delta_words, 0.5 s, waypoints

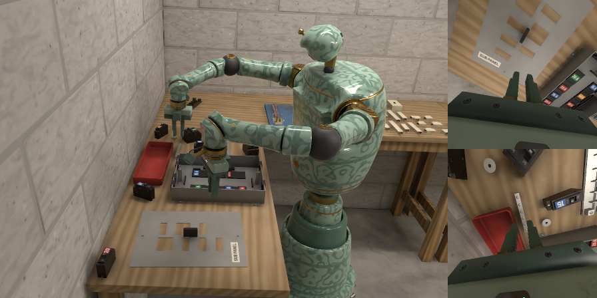R -164 707 1454, -1 100 0, 100 1 -6, 21. L -5 648 948, 0 100 -1, -36 1 93, 15. Base. Camera 1661, 2 47 88, 100 -4 0

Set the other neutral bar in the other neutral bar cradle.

R left 1 down 73 near 1 ccw 1 L right 0 tipaway 0 B500500500
